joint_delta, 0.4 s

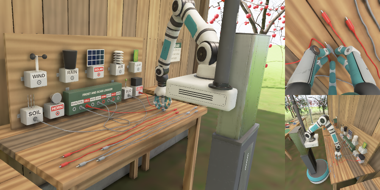R joints 29 45 115 151 -18 89, 460 -259 38, 0 -17 -99, -1 99 -17, 30, tips 0 -23 146, 23 -7 147, 14 19 147, -14 19 147, -22 -7 146. Torso joints 766. Base. Camera -370 1099 514, 58 -78 -25, -79 -60 6

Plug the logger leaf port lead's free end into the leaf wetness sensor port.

R510530482474513518499t500500500i500500500m500500500r500500500l500500500 B500500500
